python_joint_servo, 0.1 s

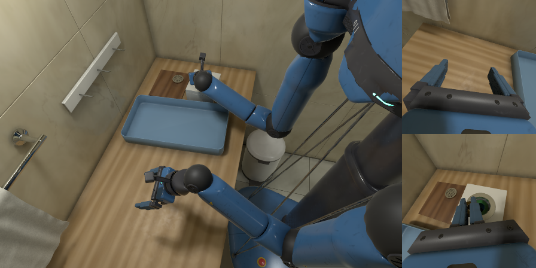R joints 33 -5 113 -41 -71 -130, 370 -574 931, 10 -81 -57, -99 -12 0, 11. L joints -32 3 116 -18 -70 -159, 549 -1 981, 77 -14 -62, -17 -99 0, 94. Torso joints 695. Base. Camera 355 283 1700, 1 -56 -83, -100 3 -4
right.servo_j([0.583, -0.082, 1.972, -0.722, -1.238, -2.275])
right.gripper.move(0.011)
left.servo_j([-0.562, 0.045, 2.028, -0.322, -1.224, -2.775])
left.gripper.move(0.094)
torso.move(0.695)
base.move(0.000, 0.000, 0.000)

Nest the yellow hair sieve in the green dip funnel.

right.servo_j([0.610, -0.089, 1.971, -0.708, -1.216, -2.290])
right.gripper.move(0.008)
